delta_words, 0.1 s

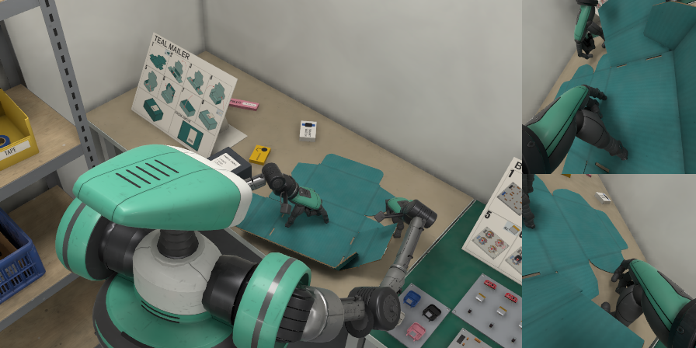R 395 1257 1077, -1 100 9, -10 -10 99, 27, tips 16 18 106, 16 76 108, 6 43 74, -10 40 66, -21 39 60. L 146 1256 1085, 1 100 1, -99 1 -13, 72, tips 15 12 123, 15 -105 124, 6 -43 75, -10 -40 67, -22 -39 59. Base. Camera 1269, 0 70 72, 100 0 0

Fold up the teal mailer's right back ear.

R left 2 down 9 away 3 tipaway 0 open 1t500500500i500500499m500500500r500501500l501500500 L left 2 down 15 tipaway 0 close 15t501488503i501508503m500500499r500500499l500500501 B500500500
